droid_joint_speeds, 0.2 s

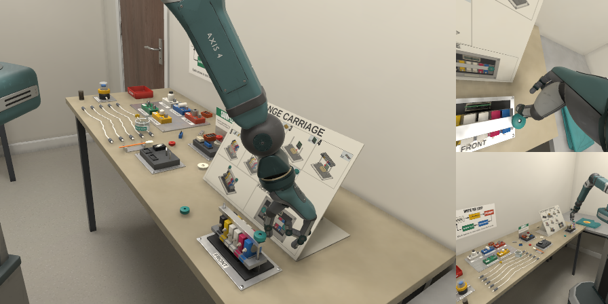R joints 88 64 85 7 0, 96 -600 94, 0 22 -97, 2 -97 -22, 23, tips 24 22 124, 15 76 125, 6 44 74. Torso joints 836. Base. Camera -480 -527 541, 90 8 -42, 12 -99 7

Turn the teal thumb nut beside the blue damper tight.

[0.07, -0.04, 0.13, -0.09, -0.02, 0.72, -0.017, -0.002, -0.001, 0.000, 0.000, 0.000, 0.000, 0.000, 0.000, 0.000, -0.001, 0.000, -0.01]
